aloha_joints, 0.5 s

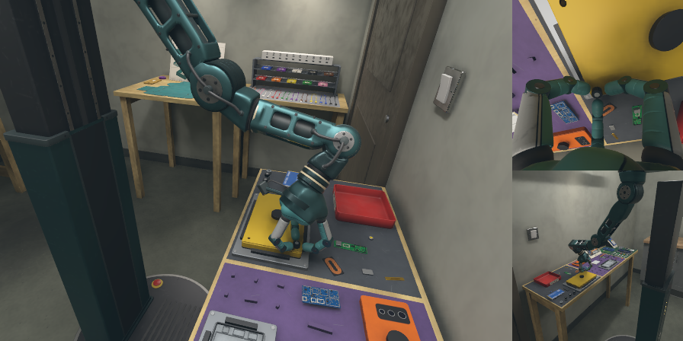R joints 5 30 50 -30 -107 -50, 478 -85 872, 0 0 -100, 73 68 0, 25, tips 0 -21 136, 18 10 136, -18 10 137. Torso joints 829. Base. Camera 463 -559 1305, -16 86 -48, 98 21 6
[0.081, 0.516, 0.878, -0.521, -1.860, -0.865, 0.17, 0.000, -0.021, 0.136, 0.018, 0.010, 0.136, -0.018, 0.010, 0.137, 0.829, 0.000, 0.000, 0.000]

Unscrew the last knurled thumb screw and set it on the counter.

[0.232, 0.668, 0.591, 0.071, -1.951, 0.100, 0.17, 0.000, -0.021, 0.136, 0.018, 0.011, 0.136, -0.018, 0.011, 0.137, 0.829, 0.000, 0.000, 0.000]
